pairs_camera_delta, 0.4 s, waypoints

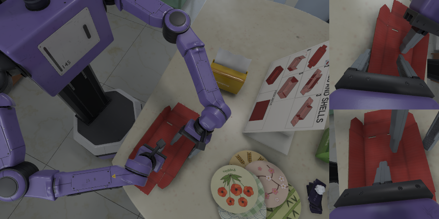R -15 153 803, 34 -17 93, 85 48 -22, 0. L 69 148 785, -47 64 61, -81 -59 0, 76. Base. Camera 814, 1 -42 -91

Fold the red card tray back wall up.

R: position x=-2 y=+4 z=+8 rotation rx=-0.3 ry=-0.8 rz=+0.4 grip=+1 | L: position x=-30 y=-28 z=-14 rotation rx=+3.8 ry=-5.0 rz=+2.7 grip=-1
